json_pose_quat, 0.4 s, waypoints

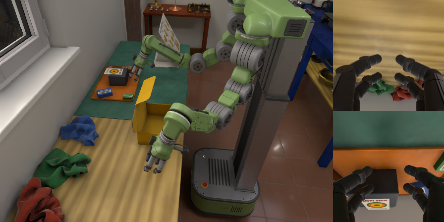R 663 -196 76, 45 4 -89, -8 100 0, 55, tips 19 -36 147, 18 36 147, -18 35 147, -18 -36 147. L 427 569 160, 36 -1 -93, 0 100 -1, 23, tips 19 20 147, 18 -20 146, -18 -20 147, -18 20 146. Base. Camera 328 1149 877, 7 -78 -62, -99 -10 2
{"right": {"position": [0.663, -0.196, 0.076], "rotation": [0.231, -0.037, 0.972, 0.011], "gripper": 0.055, "thumb": [0.019, -0.036, 0.147], "index": [0.018, 0.036, 0.147], "middle": [-0.018, 0.035, 0.147], "ring": [-0.018, -0.036, 0.147]}, "left": {"position": [0.427, 0.569, 0.160], "rotation": [0.181, 0.001, 0.984, -0.003], "gripper": 0.023, "thumb": [0.019, 0.020, 0.147], "index": [0.018, -0.020, 0.146], "middle": [-0.018, -0.020, 0.147], "ring": [-0.018, 0.020, 0.146]}, "base": [0.000, 0.000, 0.000]}

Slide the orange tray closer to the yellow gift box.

{"right": {"position": [0.672, -0.239, 0.045], "rotation": [0.210, -0.026, 0.977, 0.007], "gripper": 0.056, "thumb": [0.018, -0.035, 0.147], "middle": [-0.018, 0.036, 0.147]}, "left": {"gripper": 0.024, "index": [0.018, -0.020, 0.147], "ring": [-0.018, 0.020, 0.147]}}
